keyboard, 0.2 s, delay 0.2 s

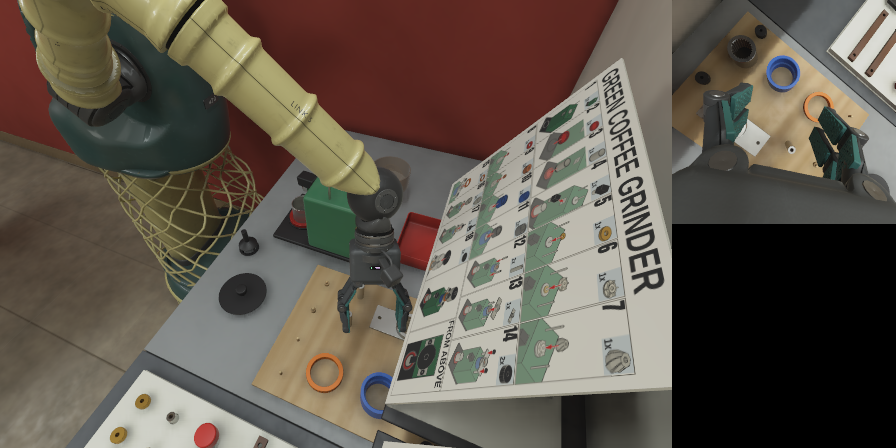R 55 583 290, 1 89 -46, -100 1 0, 84. Camera 1491, -1 75 66, 100 2 0

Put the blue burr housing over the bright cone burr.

> d2 f19 s25 k2 q1
